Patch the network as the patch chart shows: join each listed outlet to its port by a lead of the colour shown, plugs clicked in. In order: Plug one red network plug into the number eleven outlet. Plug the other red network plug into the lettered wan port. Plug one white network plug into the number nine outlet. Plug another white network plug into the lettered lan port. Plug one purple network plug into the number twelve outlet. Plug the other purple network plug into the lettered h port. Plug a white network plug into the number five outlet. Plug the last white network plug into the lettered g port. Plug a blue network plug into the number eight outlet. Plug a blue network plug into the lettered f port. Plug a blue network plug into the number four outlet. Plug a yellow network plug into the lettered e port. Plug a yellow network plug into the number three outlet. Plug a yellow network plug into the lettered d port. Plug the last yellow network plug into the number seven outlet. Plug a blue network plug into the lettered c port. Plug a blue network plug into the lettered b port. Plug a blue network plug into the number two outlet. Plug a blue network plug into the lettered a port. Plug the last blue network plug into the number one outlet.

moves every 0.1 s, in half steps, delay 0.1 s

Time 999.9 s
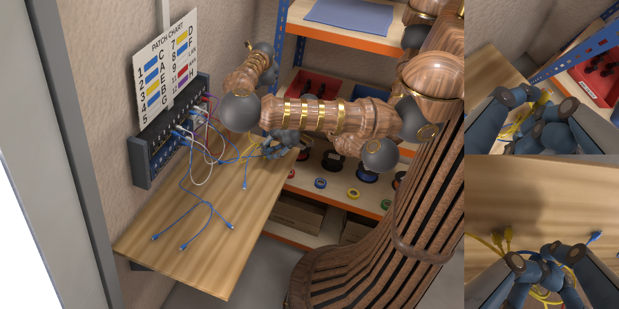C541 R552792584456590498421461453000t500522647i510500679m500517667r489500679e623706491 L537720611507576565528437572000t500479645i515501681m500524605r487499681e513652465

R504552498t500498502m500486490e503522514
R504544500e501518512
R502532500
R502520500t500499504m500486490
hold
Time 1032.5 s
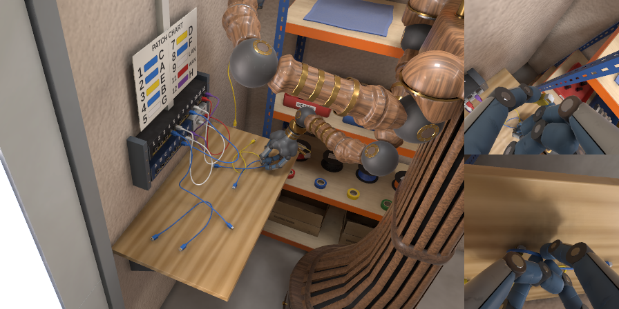C541 R552805583456590499421461453000t500523645i511500679m500513667r490499678e625712494 L518647611505576565527437573000t500479646i515500681m500524605r487500681e519618465

Rt500497507
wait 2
Rt500497504
hold
L506498501
L510498495
Rt500498505 L513500485
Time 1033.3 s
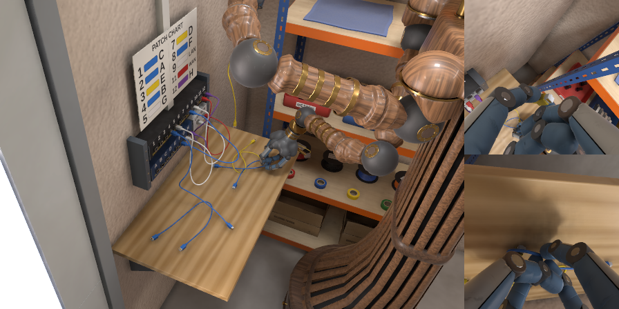C541 R552805583456590499421461453000t500522645i511500679m500512667r490499678e625712494 L518647611505576565527437573000t500479646i515500681m500525604r487500681e519618465

Rt500498506m500486490 L516500476500502500500
L521500470500504500500
Rt500497508 L525500462500506500500
L530502453500508500500
L533504443500508500500
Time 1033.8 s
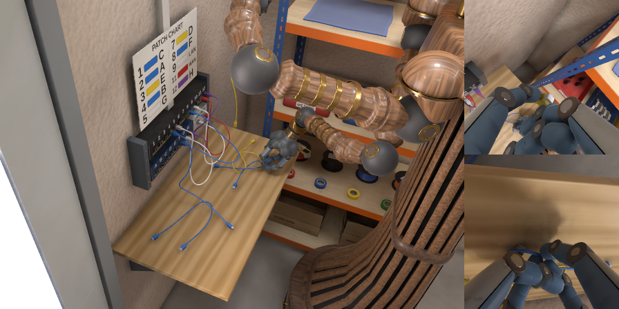C541 R552805583456590498421461453000t500523645i511500679m500513667r490499678e625712494 L522647603506576565529437572000t500479645i515500681m500524605r487500681e519619457

Rt500497504m500486490 L534508435500508498500
L536508431498508498500
L534512429498510496500
L532514427498510496500
Rt500498505m500486490 L530516425498510496500
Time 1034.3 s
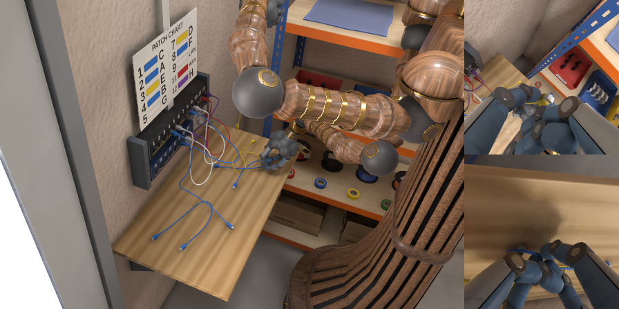C541 R552805583456590498421461453000t500522645i511500679m500513667r490500678e625712494 L531649584512576564534436569000t500479646i515500681m500525604r487500681e521624440

L525518423497510494500
Rt500497507 L519520422495510494500
L513520421495512494500
L507520419495512494500
Rt500498504 L501520420495510494500
